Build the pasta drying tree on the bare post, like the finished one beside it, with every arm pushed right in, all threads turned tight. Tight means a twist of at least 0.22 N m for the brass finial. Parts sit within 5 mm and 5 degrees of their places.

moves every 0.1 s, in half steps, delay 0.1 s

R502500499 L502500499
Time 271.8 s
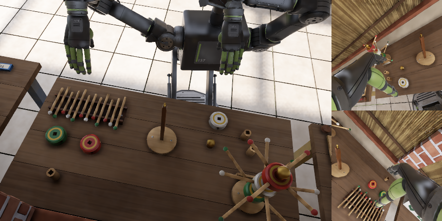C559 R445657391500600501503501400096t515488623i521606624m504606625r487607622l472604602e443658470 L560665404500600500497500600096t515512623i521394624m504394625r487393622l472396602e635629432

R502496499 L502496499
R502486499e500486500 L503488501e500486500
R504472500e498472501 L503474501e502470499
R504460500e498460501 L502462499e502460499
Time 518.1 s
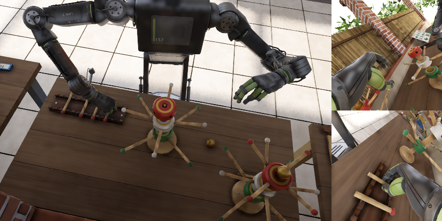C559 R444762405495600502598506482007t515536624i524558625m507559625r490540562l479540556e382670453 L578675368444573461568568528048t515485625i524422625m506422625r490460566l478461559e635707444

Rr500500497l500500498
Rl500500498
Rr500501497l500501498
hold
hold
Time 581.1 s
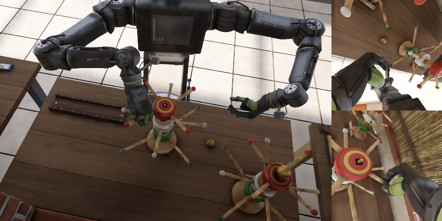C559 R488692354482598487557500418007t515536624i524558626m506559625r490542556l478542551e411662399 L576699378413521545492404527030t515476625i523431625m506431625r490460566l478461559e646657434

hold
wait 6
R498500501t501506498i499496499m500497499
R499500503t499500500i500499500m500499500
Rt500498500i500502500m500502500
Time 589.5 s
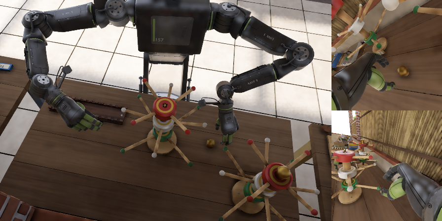C559 R448702356563578498546461420030t515524624i523569626m507569625r490540566l479539559e383671446 L574747368500600500471500596058t515490625i523417625m506417625r490460566l478461559e634666411

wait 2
L497506499
L489516496
L479532492
L471546489
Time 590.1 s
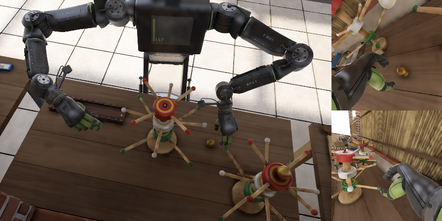C559 R448702356563578498546461420030t515524624i523569626m507569625r490540566l479539559e383671446 L573748367500600500471500596058t515490625i523417625m506417625r490460566l478461559e633667410

L471552489
L474552492t500495500i500505500m500505500
L482542495e472524478
L490530498t500495500i500505500m500505500e480514485
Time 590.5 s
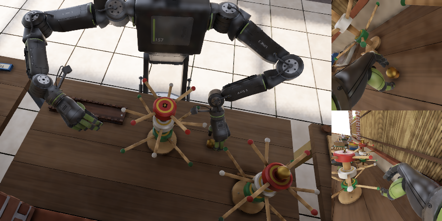C559 R448702355563578498546461420030t515524624i523569626m507569625r490540566l479539559e383671446 L567759365500600500471500596056t515489625i523418625m506417625r490460566l478461559e626674403

L496518500t500496500i500505500m500505500
L498508501t500496500i500505500m500505500
Lt500496500i500505500m500505500
Lt500496500i500504500m500505500
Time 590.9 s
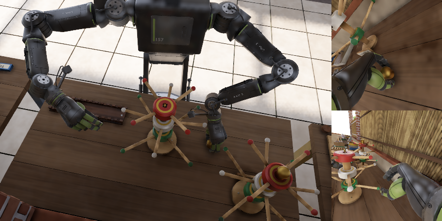C559 R448702355563578498546461420030t515524624i523569626m507569625r490540566l479539559e383671446 L565764365500600500471500596043t515483625i523425625m506425625r490460566l478461559e623676401

Lt499495500i500504500m500505500
Lt499495500i500504500m500505500
Lt500495500i500504500m500505500
Lt500495500i500504500m500501500
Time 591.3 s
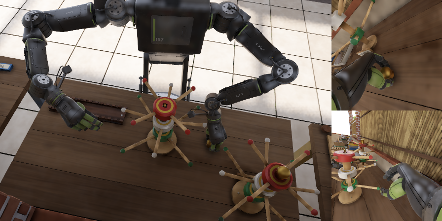C559 R448702355563578498546461420030t515524624i523569626m507569625r490540566l479539559e383671446 L565764365500600500471500596033t515478625i523430625m506430625r490460566l478461559e623676401

Lt500494499i500504500
Lt500500499i500505500
Lt502483495i499507498m499510497r500500499l501500499
L501498502t503467488i498514495m499517493r500500497l501500497
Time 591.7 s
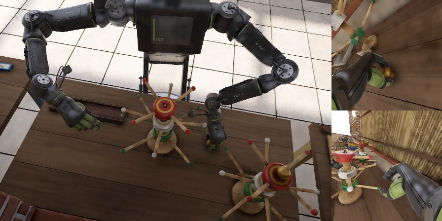C559 R448702356563578498546461420030t515524624i523569626m507569625r490540566l479539559e383671446 L565764365500600500471500596029t515476624i524434626m506431626r490460566l478461559e623676401

L501488502t504465487i498514495
L501472502t503467488i498515495m500515494r500500497l501500497
L502450505503496501500t504464485i498518494m500517493r500500497l501500497
L506432513507490501500e514458507
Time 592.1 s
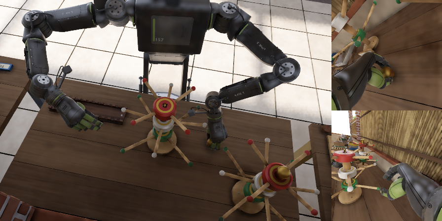C559 R448702355563578498546461420030t515524624i523569626m507569625r490540566l479539559e383671446 L566760365500600500471500596025t515473624i523434625m506433625r490460562l479461556e624675401

L510422522512480501500t505460481i497520492m499520491r500500497l500500498
L512420527514472502500t505457479i497522492m499521490r500500497l500500498
L508420527515470504500l500499498
Re500502500 L502418523513470505500t505458479r499499498e503458503
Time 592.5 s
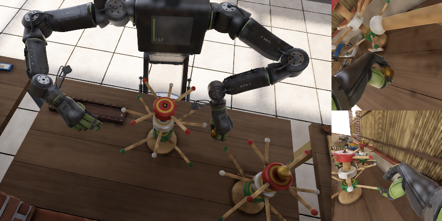C559 R448702355563578498546461420030t515524624i523569626m507569625r490540566l479539559e383671446 L568743370497600509456491589024t515472624i524434625m506433625r491460559l479461553e628666404

L492412521509468505500i496522491m499522490l500499499e497458497
L483408516503468503500e488454488
L472400511499468503500t506458479r500499499l500499499e472452478
L460392505496466502500e462446469
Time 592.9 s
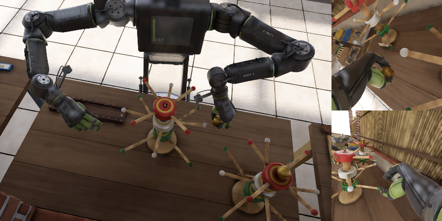C559 R448702356563578498546461420030t515524624i523569626m507569625r490540566l479539559e383671446 L565723374491599512437485576024t515472624i523434625m508433625r490459557l479460552e627657403

L451392503496466500500e440422466
L441390501493468499500r500499499l500499499e422384474
L436396499490470498500e408370487
L433406498489474496500e400374502
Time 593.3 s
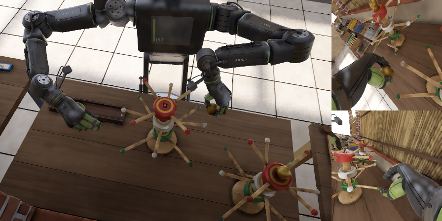C559 R448703355563578498546461420030t515524624i523569626m507569625r490540566l479539559e383671446 L554700374489599505420488559024t515472624i523434625m508433625r490458556l478458551e615639397

L428416500490476493500e389380513
L425428504491478491500e387408516
L417440507492480493500e388440509
L412454514495482494500
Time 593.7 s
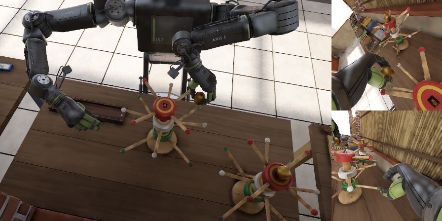C559 R448703355563578498546461420030t515524624i523569626m507569625r490540566l479539559e383671446 L538683374495600497410497544024t515472624i523434625m508433625r490458556l478458550e591615399

L411476523499486494500
L415498530504490494500
L431510523505494498500
L454514510504498500500e456522485
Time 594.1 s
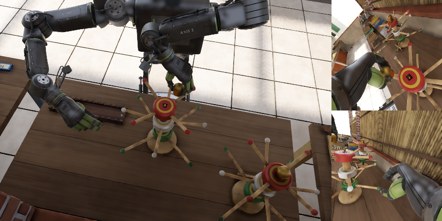C559 R448702355563578498546461420030t515524624i523569626m507569625r490540566l479539559e383671446 L519680380501600498406501535024t515472624i523434625m508433625r490458556l478458550e568611399

L478510501e481524482
R503500501500498500500 L494504496501500502500e498518486
L501500497501500502500
L502498499t507458479m497523489r499499500
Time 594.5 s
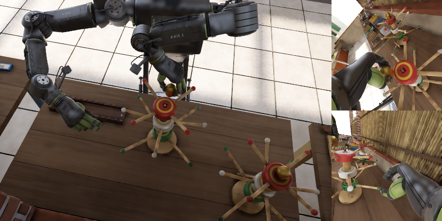C559 R448703355563578499547461421030t515524624i523569626m507569625r490540566l479539559e384671445 L514682379500600500406500535024t515472624i523434625m508433625r490458556l478458550e562615396

hold
hold
Li498523491m502520490
hold
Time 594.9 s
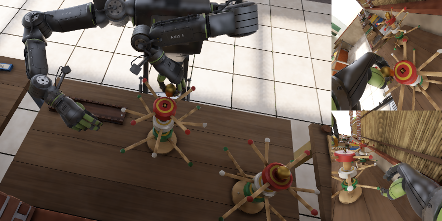C559 R448703355563578499547461421030t515524624i523569626m507569625r490540566l479539559e384671445 L514681379500600500406500535023t518472624i522433625m502435625r489457556l478458550e562616395

hold
Lt502458479
hold
L503498503
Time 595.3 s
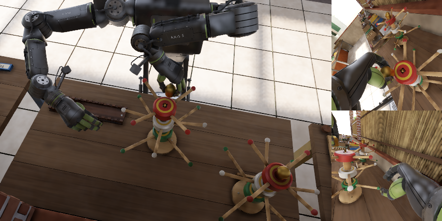C559 R448703355563578499547461421030t515524624i523569626m507569625r490540566l479539559e384671445 L514681379500600500406500535024t518472624i523433625m506434625r489457556l478458550e562616396

Lt501458480
hold
hold
L500498496e499510494
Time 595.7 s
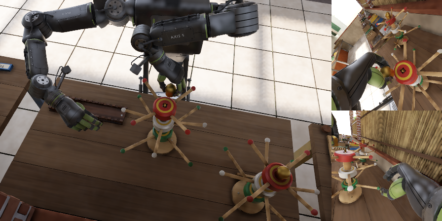C559 R448703355563578499547461421030t515524624i523569626m507569625r490540566l479539559e384671445 L514681379500600500406500535024t516472624i523433625m506434625r489457556l478458550e562615396

L496498486e497518488
L490498474503500501500e493526484
L486498465e486524484
L488500468503500501500
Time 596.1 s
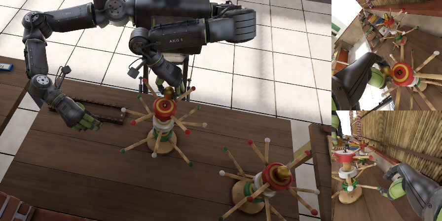C559 R448703355563578499547461421030t515524624i523569626m507569625r490540566l479539559e384671445 L512681375500600501406499535024t516472624i523433625m506433625r489457556l478458550e561619393

L490504478t502459480i498523491
L496508491
R503498503 L501510497
L503512501
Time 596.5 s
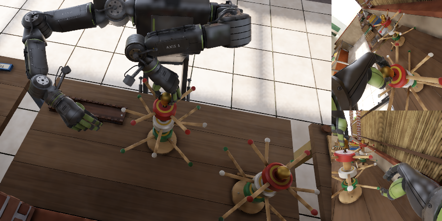C559 R448703355563578499547461421030t515524624i523569626m507569625r490540566l479539559e384671445 L509682370499600502406499535024t513472624i524434625m506433625r489457556l478458550e559622392

L503512503
L503508503
L501506502
Lt508459481i497522492m499523490
